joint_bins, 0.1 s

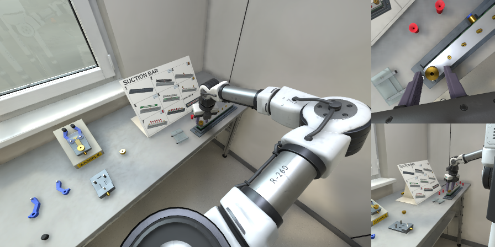R joints 69 110 -106 102 -79 59 25, 763 -178 71, 22 2 -97, 7 -100 0, 39. Torso joints 606. Base. Head -9 46. Camera 250 -13 599, 69 -11 -72, -16 -99 0

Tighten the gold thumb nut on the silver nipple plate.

119 126 126 115 137 143 121 91 128 128 128 128 128 128
